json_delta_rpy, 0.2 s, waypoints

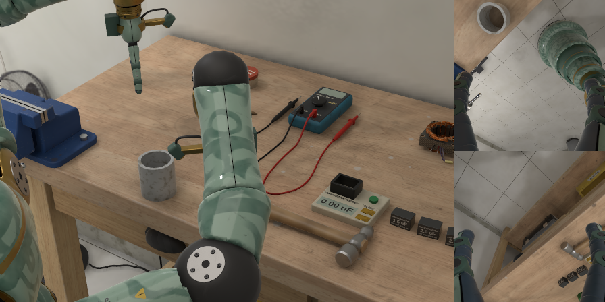R 354 58 1118, 0 0 -100, 0 100 0, 83, tips 0 -50 96, 0 49 97. L 268 349 1167, 0 0 -100, 0 -100 0, 83, tips 0 50 96, 0 -49 97. Camera 233 -713 1691, 14 83 -54, 98 -18 -3

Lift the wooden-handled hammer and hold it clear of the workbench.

{"right": {"position": {"x": 0.0, "y": 0.1, "z": -10.8}, "rotation": {"roll": 0.0, "pitch": -0.1, "yaw": 0.0}}, "left": {"position": {"x": -0.7, "y": -0.5, "z": -11.0}, "rotation": {"roll": 0.1, "pitch": 0.0, "yaw": 0.0}}}
